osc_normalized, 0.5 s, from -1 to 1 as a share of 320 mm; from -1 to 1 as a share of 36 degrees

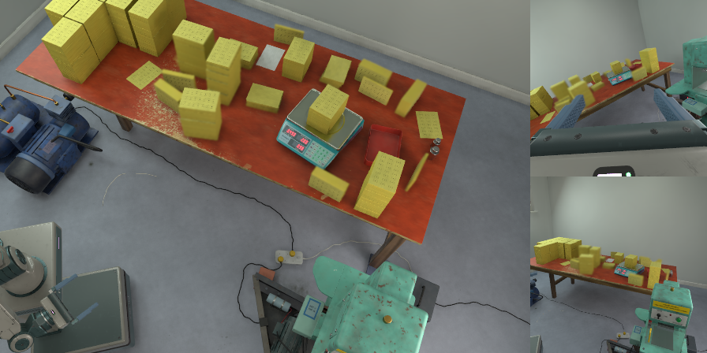R 365 -183 479, 87 49 -7, 46 -86 -24, 110. Base. Camera 844 -611 1940, 13 44 -89, 97 -22 3

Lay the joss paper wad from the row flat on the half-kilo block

[0.150, 0.073, -0.022, -0.169, 0.241, -0.184, -0.01, 0.000, 0.000, 0.000]
